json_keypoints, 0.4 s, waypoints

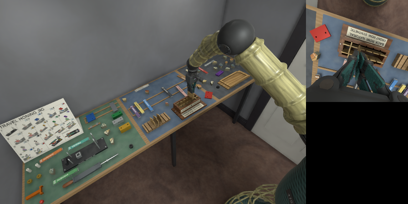R 582 -684 157, 0 0 -100, 72 70 1, 3. Base. Camera 590 233 954, 23 -67 -71, -97 -21 -11
{"arm": {"points": [581.9, -684.1, 277.4, 574.0, -691.7, 157.3, 590.7, -675.4, 157.4]}, "base": [0.0, 0.0, 0.000]}

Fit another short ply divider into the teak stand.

{"arm": {"points": [582.6, -682.9, 271.9, 575.7, -689.7, 151.9, 590.0, -675.8, 151.9]}, "base": [-0.1, 0.0, -0.001]}
